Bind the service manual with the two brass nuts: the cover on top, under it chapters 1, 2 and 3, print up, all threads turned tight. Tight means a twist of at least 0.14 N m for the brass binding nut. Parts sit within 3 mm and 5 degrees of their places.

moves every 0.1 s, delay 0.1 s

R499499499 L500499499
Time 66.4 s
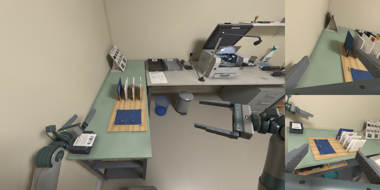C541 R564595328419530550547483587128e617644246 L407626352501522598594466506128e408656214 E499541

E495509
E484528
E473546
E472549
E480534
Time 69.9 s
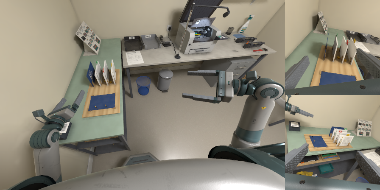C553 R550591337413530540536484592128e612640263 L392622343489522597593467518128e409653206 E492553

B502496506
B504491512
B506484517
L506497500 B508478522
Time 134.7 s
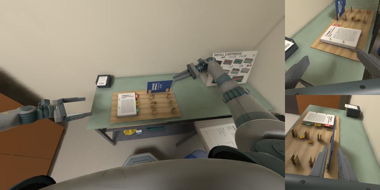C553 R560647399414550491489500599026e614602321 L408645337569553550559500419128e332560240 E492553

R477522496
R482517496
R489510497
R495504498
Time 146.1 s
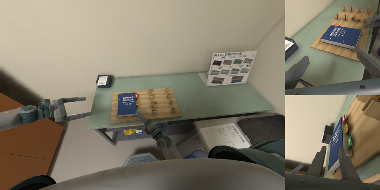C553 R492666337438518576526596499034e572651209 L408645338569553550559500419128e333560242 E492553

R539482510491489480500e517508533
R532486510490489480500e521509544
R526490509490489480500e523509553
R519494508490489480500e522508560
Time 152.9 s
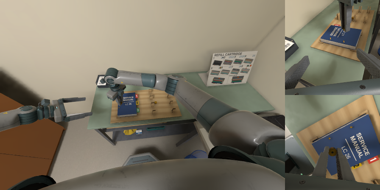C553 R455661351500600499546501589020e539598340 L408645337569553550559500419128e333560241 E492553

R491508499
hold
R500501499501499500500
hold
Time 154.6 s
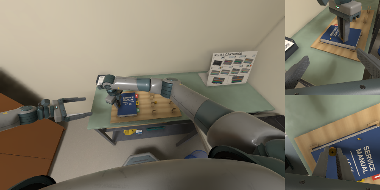C553 R452671350500600500540500591020e537601338 L408645337569553550559500419128e333560241 E492553

hold
R501500499
R501501499
R501503499
R501503499
R501504499
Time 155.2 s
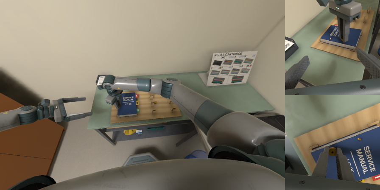C553 R452671350500600500541500591020e536602337 L408645337569553550559500419128e333560241 E492553

R501504499
R501505499
R501505499
R501504499
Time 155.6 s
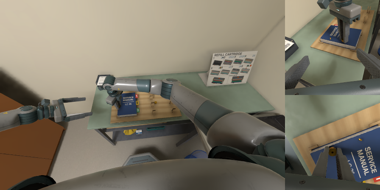C553 R452673350500600500541500591020e536603337 L408645337569553550559500419128e333560241 E492553

R501502499
R501499499
hold
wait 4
R501499499500523500500
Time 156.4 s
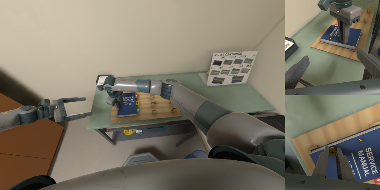C553 R452674350500600500540500591020e536603337 L408645337569553550559500419128e333560241 E492553

R501499499500546500500
R501499499500565500500
R501499499500571500500
R501499499500572500500
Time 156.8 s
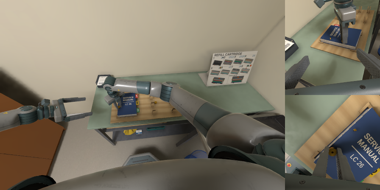C553 R452674350500600500579500561020e536606335 L408645337569553550559500419128e333560241 E492553

R501499499500573500500e493523482
R501499499500573500500
R502499499500573500500
R502499499500573500500
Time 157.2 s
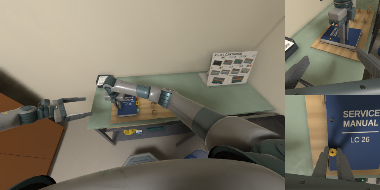C553 R452674350500600500598500482020e535613330 L408645337569553550559500419128e333560241 E492553

R502499499500572500500
R502499499500572500500
R502499499500569500500
R502499499500554500500
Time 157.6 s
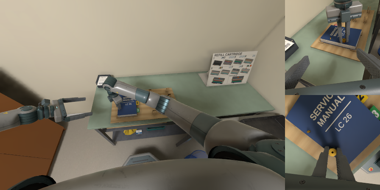C553 R452674350500600500553500415020e532620323 L408645337569553550559500419128e333560241 E492553

R502499499500536500500e495504495
R502499499500518500500
hold
hold
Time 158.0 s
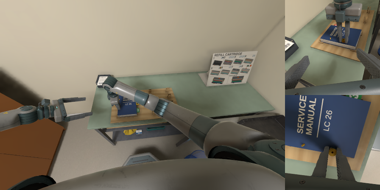C553 R452674350500600500515500401020e530623320 L408645337569553550559500419128e333560241 E492553

hold
hold
R502499499500499500511
hold
hold
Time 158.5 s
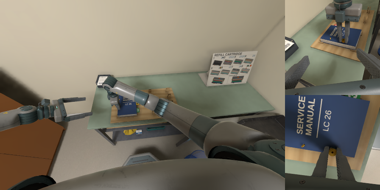C553 R452674350500600500514500401031e530623320 L408645337569553550559500419128e333560241 E492553

hold
R500499499500487500500e504488512
R501499499500465500500e509479522
R502499499500445500500
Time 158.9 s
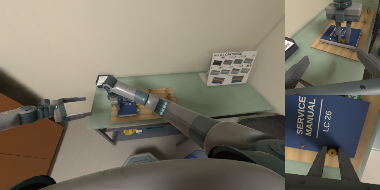C553 R452674350500600500521500402031e531621323 L408645337569553550559500419128e333560241 E492553

R502499499500433500500
R501498499499429501500
R501498499499428501500
R501498499499428501500
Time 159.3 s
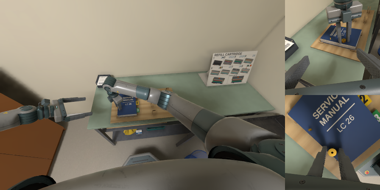C553 R452674350500600500582500442031e535612330 L408645337569553550559500419128e333560241 E492553

R501499499500427501500
R501499499500427500500
R502499499500427500500
R501499499500428500500
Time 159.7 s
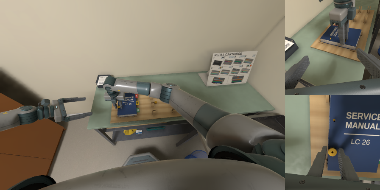C553 R452674350500600500598500522031e536604336 L408645337569553550559500419128e333560241 E492553

R501499500500428501500
R501499499499428501500
R501498499499427501500
R501498499500427500500e497484507
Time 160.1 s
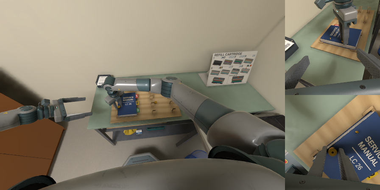C553 R452674350500600500558500581031e536599339 L408645337569553550559500419128e333560241 E492553

R501498499500427500500
R501499499500427500500
R501499499500427501500
R501499499500427501500
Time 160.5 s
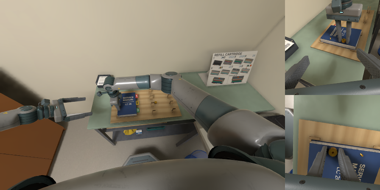C553 R452674350500600500479500598031e536593341 L408645337569553550559500419128e333559241 E492553

R502499499500428500500
R501499499500428500500
R501499499500428500500
R501499499500427500500
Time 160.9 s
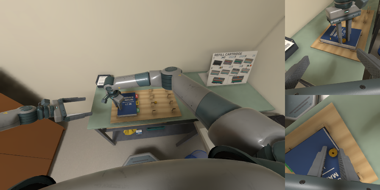C553 R452674350500600500409500541031e535587344 L408645337569553550559500419128e333560240 E492553

R501498500500427500500
R501498500500427500500
R501499500500427500500
R501499499500434500500
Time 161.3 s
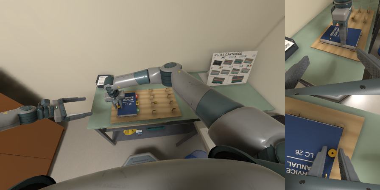C553 R452674350500600500405500470031e534583345 L408645337569553550559500419128e333560241 E492553

R502499499500446500500
R501498499500464500500
R502499499500480500500
hold
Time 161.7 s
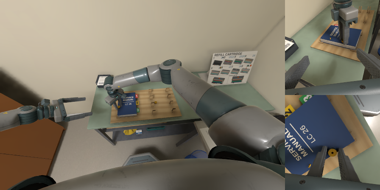C553 R452674350500600500443500418031e533580346 L408645337569553550559500419128e333560241 E492553

R501499499
hold
hold
hold
R501499499500500500483
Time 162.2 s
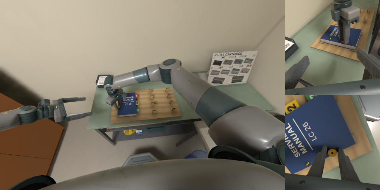C553 R452674350500600500450500414031e533580346 L408645337569553550559500419128e333560240 E492553

hold
hold
hold
R501499499500504500500
R501499499500523500500
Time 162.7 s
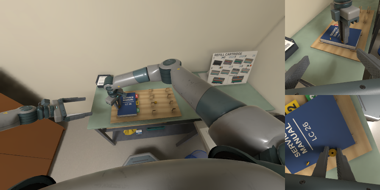C553 R452674350500600500450500414020e533580346 L408645337569553550559500419128e333560240 E492553

R501499499500546500500e501513496
R501499499500563500500
R501499499500570500500
R501499499500572500500
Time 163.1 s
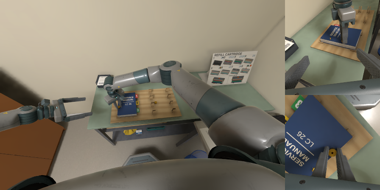C553 R452674350500600500414500449020e534584345 L408645337569553550559500419128e333560241 E492553

R501499499500573500500
R502499499500573500500
R502499499500573500500
R502499499500572500500
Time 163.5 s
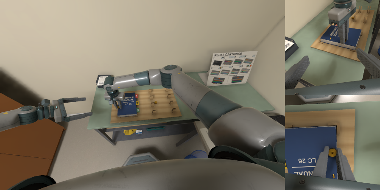C553 R452674350500600500404500529020e535588343 L408646337569553550559500419128e333560241 E492553

R502499499500573500500
R502499499500573500500
R502499499500573500500
R502499499500573500500
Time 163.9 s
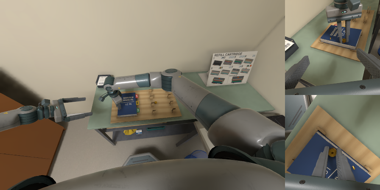C553 R452674350500600500448500585020e536591342 L408646337569553550559500419128e333560241 E492553

R502499499500573500500
R502499499500573500500
R502499498499573500500
R502499498499573500500
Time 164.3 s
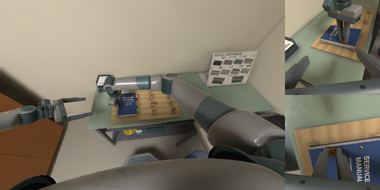C553 R452674350500600500538500592020e537598339 L408646337569553550559500419128e333560241 E492553

R502499498499572500500e497522488
R502499498499572500500
R502499498499572500500
R502499498500573500500
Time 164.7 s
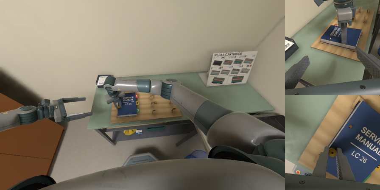C553 R452674350500600500594500534020e537605335 L408645337569553550559500419128e333560240 E492553

R502499498500573499500
R502499498500573499500
R501499498499573500500
R501499498499573500500
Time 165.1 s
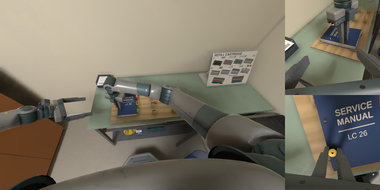C553 R452674350500600500593500463020e536610332 L408645337569553550559500419128e333560240 E492553

R501499498499570500500e489523479
R501499498500553500500
R501499498500534500500
R501499498500516500500
